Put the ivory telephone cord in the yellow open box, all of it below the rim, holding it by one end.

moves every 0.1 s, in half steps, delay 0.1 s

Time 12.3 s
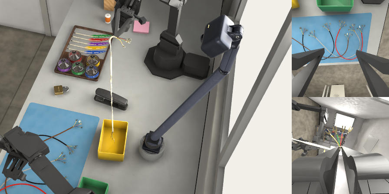C554 R493700443468502405537408486005 L428801390501600499472499404066

hold
hold
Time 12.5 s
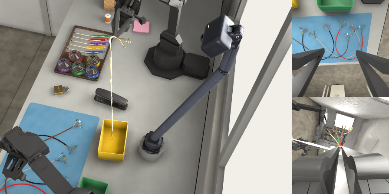C554 R493700443468502405537408486005 L428801390501600499472499404066

hold
hold
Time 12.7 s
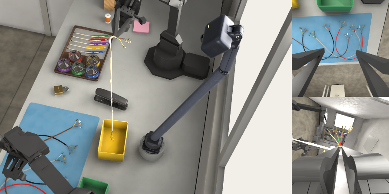C554 R493700443468502405537408486005 L428801390501600499472499404066

hold
hold
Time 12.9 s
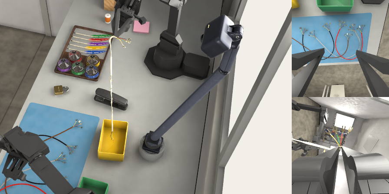C554 R493700443468502405537408486005 L428801390501600499472499404066

hold
R512476521495500503500
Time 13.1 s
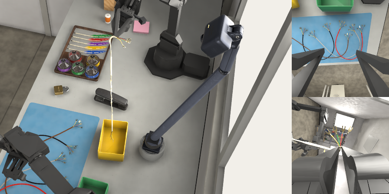C554 R493700443468502405537408486005 L428801390501600499472499404066

R512478521498500502500
R510482520500500502500
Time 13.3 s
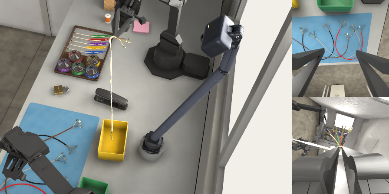C554 R493700443468502405537408486005 L428801390501600499472499404066

R511488518502500500500
R509492516502500498500
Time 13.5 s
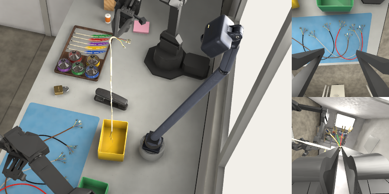C554 R493701443468504405536408484005 L428801390501600499472499404066

R510500512505500497500
R509508508509498498500
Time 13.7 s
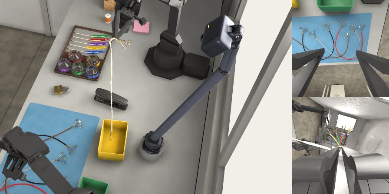C554 R493703443468506405535408482005 L428801390501600499472499404066

R507518503511496496500
R505526495511496494500
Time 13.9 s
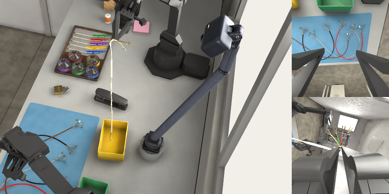C554 R493705443469510406534408479005 L428801390501600499472499404066

R502532488512496492500
R501534484512494490500
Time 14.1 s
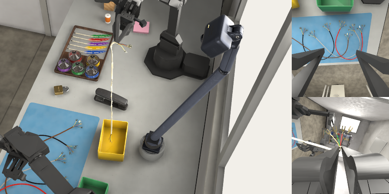C554 R494708442470514406532408476005 L428801390501600499472499404066

R502534480510494490500
R502524478504494491500
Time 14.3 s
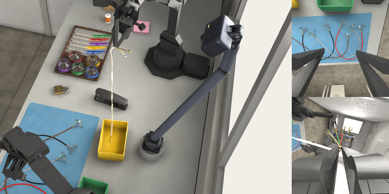C554 R493712440472520406529409472005 L428801390501600499472499404066

R503514476500494492500
R504508476497492493500
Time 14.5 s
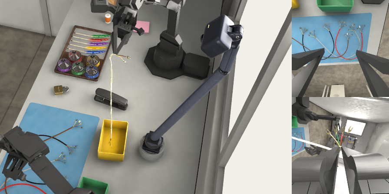C554 R493715438474523406527408470005 L428801390501600499472499404066

R506506481
R508500491498496498500
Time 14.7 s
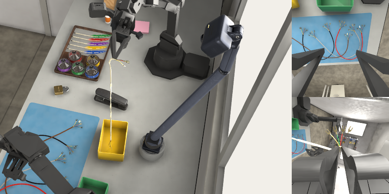C554 R493718436476524406525408470005 L428801390501600499472499404066

R509498506502498498500
R510506520510500500500
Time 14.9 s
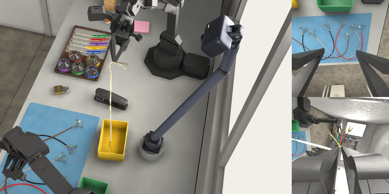C554 R493718435477524406525408471005 L428801390501600499472499404066

R513506541518504501500
R516504566526506505500
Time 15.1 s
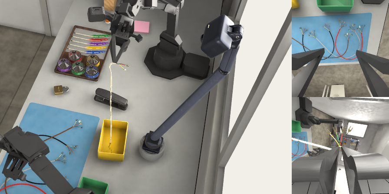C554 R493720435477527406524408468005 L428801390501600499472499404066

R522496590529508508500
R524492608531510508500
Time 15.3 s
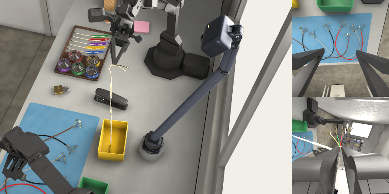C554 R493723438476535409523411460005 L428801390501600499472499404066

R523494614533512508500
R521498616535512507500
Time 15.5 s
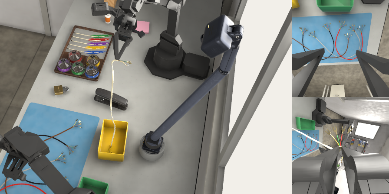C554 R494724445474543414524416451005 L428801390501600499472499404066

R521500614536510505500
R522502608532510504500
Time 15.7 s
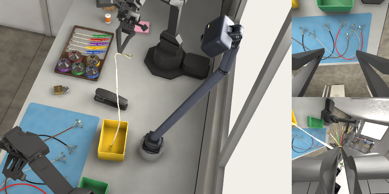C554 R496726453471552420523422441005 L428801390501600499472499404066

R521496602528508503500
R520496587524506503500
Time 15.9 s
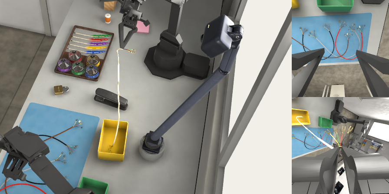C554 R497728462468562428521431431005 L428801390501600499472499404066

R517504570524504501500
R514506554518504499500
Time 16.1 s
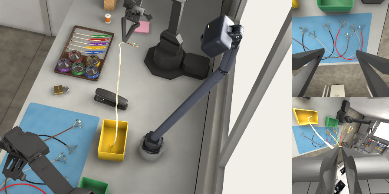C554 R498729467468567433520435426005 L428801390501600499472499404066

R515502539513502498500
R514500521507500495500
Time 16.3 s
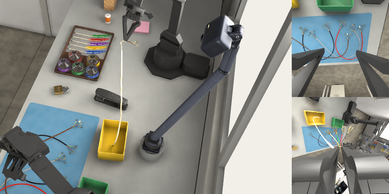C554 R499732471468573440518442421005 L428801390501600499472499404066

R513504507503498494500
R510506490499496494500
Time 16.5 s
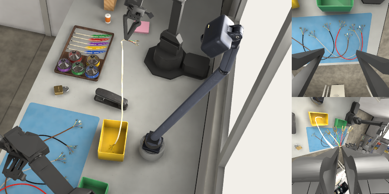C554 R500733473469575442517444419005 L428801390501600499472499404066

R507508473495494493500
R504508458492494490500
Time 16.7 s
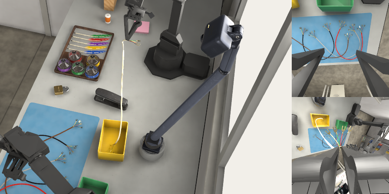C554 R500734472471576442516444419005 L428801390501600499472499404066

R501506449487494491500
R501500443483494493500
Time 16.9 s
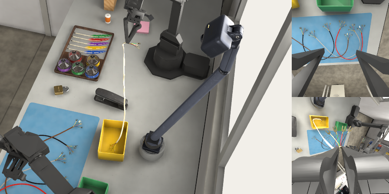C554 R500736468475576440516442420005 L428801390501600499472499404066

R501494439479494494500
R502496435479494492500
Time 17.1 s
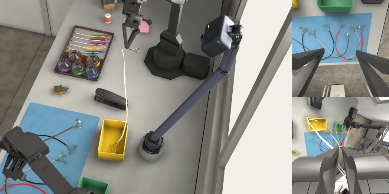C554 R500737465476575438515440422005 L428801390501600499472499404066

R503500431479492492500
R502508427481488492500
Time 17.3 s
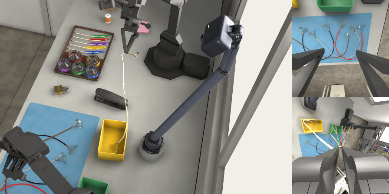C554 R500738459480572433515435426005 L428801390501600499472499404066

R500512425483486495500
R500522427488482498500
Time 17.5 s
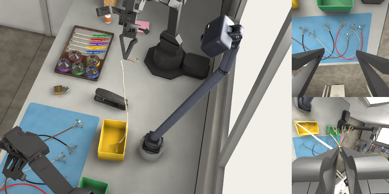C554 R499738454482570430515432428005 L428801390501600499472499404066

R499528433491478502500
R499534441497476506500
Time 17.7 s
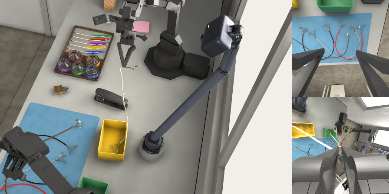C554 R499743447488568428518430431005 L428801390501600499472499404066

R497538453500474508500
R498546467508472512500
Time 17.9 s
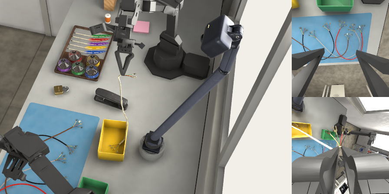C554 R498747442492568427523430432005 L428801390501600499472499404066

R499546484513468517500
R500554500523466519500
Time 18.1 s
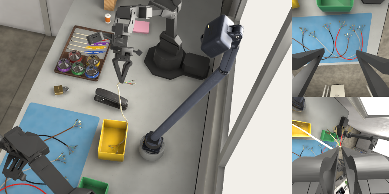C554 R497751439495570429531434432005 L428801390501600499472499404066

R499562514529464520500
R497568526535464519500
